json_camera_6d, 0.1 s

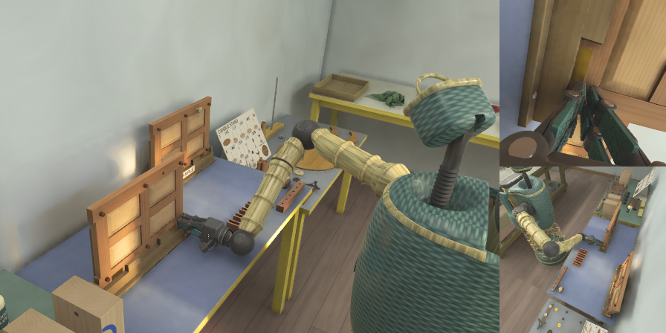R -231 195 1585, -89 -27 37, 8 -88 -46, 6. Base. Camera 995, 8 -88 -46
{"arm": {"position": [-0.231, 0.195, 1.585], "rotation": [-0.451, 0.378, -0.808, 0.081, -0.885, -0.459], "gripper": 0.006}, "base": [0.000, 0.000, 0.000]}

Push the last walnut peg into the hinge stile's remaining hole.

{"arm": {"position": [-0.239, 0.193, 1.589], "rotation": [-0.452, 0.378, -0.808, 0.083, -0.884, -0.460], "gripper": 0.000}, "base": [0.000, 0.000, 0.000]}
